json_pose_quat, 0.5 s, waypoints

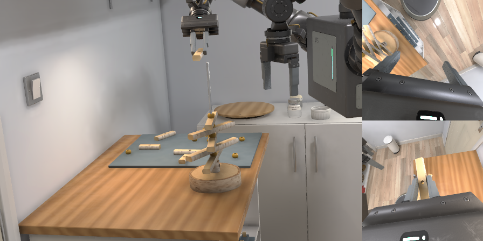R 522 23 411, 17 69 -70, 97 -23 0, 24. L 341 259 321, 0 0 -100, -34 94 -1, 110. Base. Camera 703 1667 611, -6 -97 -24, -99 9 -8
{"right": {"position": [0.522, 0.023, 0.411], "rotation": [0.238, -0.723, -0.573, -0.303], "gripper": 0.024}, "left": {"position": [0.341, 0.259, 0.321], "rotation": [0.001, -0.174, 0.985, -0.002], "gripper": 0.110}, "base": [0.000, 0.000, 0.000]}

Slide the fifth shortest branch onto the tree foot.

{"right": {"position": [0.505, 0.060, 0.406], "gripper": 0.000}, "left": {"position": [0.341, 0.260, 0.322]}, "base": [0.000, 0.000, 0.001]}
